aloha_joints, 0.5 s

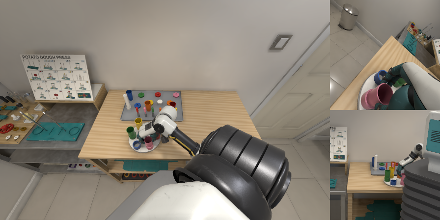R joints -13 22 130 43 -83 -31, 332 -207 86, 0 0 -100, 65 76 0, 35, tips 15 21 124, 24 70 125, 6 71 125, -10 43 56, -22 42 51. Torso joints 462. Base. Head -44 50. Camera 45 -58 710, 46 -45 -76, -70 -72 0
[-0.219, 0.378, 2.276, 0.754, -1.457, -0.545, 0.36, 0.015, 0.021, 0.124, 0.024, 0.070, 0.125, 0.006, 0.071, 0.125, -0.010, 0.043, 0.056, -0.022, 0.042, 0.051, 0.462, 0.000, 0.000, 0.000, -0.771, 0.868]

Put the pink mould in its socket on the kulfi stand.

[-0.214, 0.379, 2.279, 0.755, -1.463, -0.540, 0.42, 0.014, 0.017, 0.124, 0.024, 0.074, 0.125, 0.006, 0.075, 0.125, -0.010, 0.043, 0.056, -0.021, 0.042, 0.051, 0.462, 0.000, 0.000, 0.000, -0.770, 0.867]
